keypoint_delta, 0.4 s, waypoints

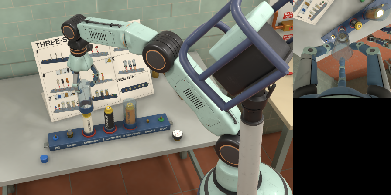R -237 977 1205, 1 100 0, 68 -1 -73, 48, tips 0 -31 146, 27 16 146, -29 17 146. Base. Camera 1266, 0 65 76, 100 -1 0

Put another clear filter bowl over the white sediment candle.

R500565498510501488490501510t500515494i483490493m519486492
